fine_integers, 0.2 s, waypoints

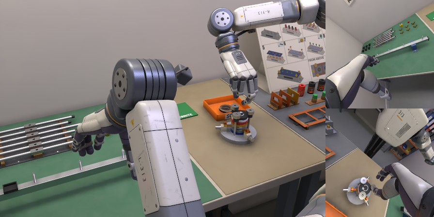R 499 -70 146, 0 1 -100, -96 27 0, 28, tips 15 25 125, 24 68 125, 6 69 125, -10 40 66, -21 39 59. L 438 446 242, 0 0 -100, -100 0 0, 96, tips 15 12 123, 21 -106 124, 4 -106 125, -13 -107 122, -28 -104 102. Base. Camera -7 771 665, 61 -62 -50, -72 -70 -1
49855,-7043,14593,-18906,25019,105,2805,1477,2536,12463,2360,6830,12500,621,6854,12481,-959,4021,6563,-2123,3891,5938,43818,44562,24157,-22211,22212,12,9600,1504,1198,12309,2111,-10565,12424,396,-10618,12530,-1255,-10691,12154,-2814,-10436,10223,0,0,0

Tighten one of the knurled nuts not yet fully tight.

49603,-7418,14795,-24333,19804,59,2814,1480,2505,12417,2358,6836,12499,617,6837,12491,-1044,4037,6556,-2098,3883,5935,43818,44557,24138,-22212,22217,-1,9600,1503,1196,12309,2111,-10564,12424,395,-10618,12530,-1256,-10691,12154,-2816,-10436,10223,-6,-15,-1
